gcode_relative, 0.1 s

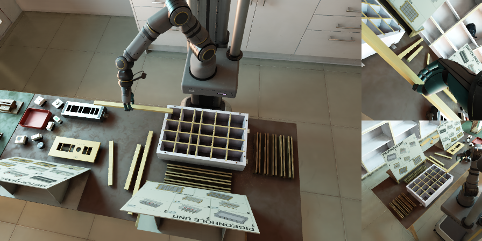R 348 -310 134, 0 0 -100, 100 -3 0, 16, tips 13 25 104, 18 52 105, 4 53 105. Base. Camera 877 96 1079, -45 -15 -88, -17 98 -8

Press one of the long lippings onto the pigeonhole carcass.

G91 G1 X11.0 Y20.1 Z-0.6 A0.0 B0.0 C0.0 S0.6
